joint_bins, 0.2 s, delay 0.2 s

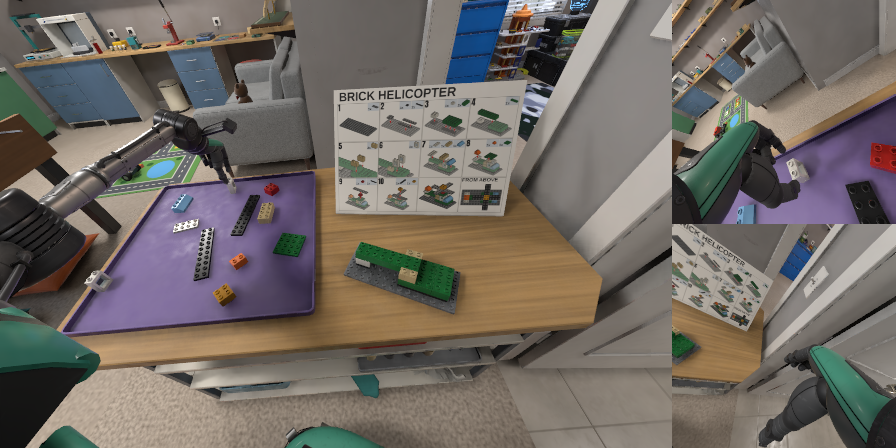R joints 77 79 -13 128 -89 107 -137, 390 -303 357, 0 0 -100, 100 -1 0, 96, tips 15 -12 123, 21 106 124, 4 106 125, -13 107 122, -28 104 102. L joints 76 64 -58 59 60 -56 28, 630 592 66, 0 0 -100, -85 -52 0, 29, tips 15 -17 124, 14 -77 125, 6 -44 74, -10 -40 66, -22 -39 59. Torso joints 166. Base. Camera 180 32 459, 63 30 -71, 36 -93 -8

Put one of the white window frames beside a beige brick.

128 128 128 128 128 128 128 255 128 128 128 128 128 128 128 128 128 128 128 128 128 128 128 125 127 128 126 128 131 128 76 128 128 128 128 128 128 128 128 128 128 128 128 128 128 128 128 128 128 128
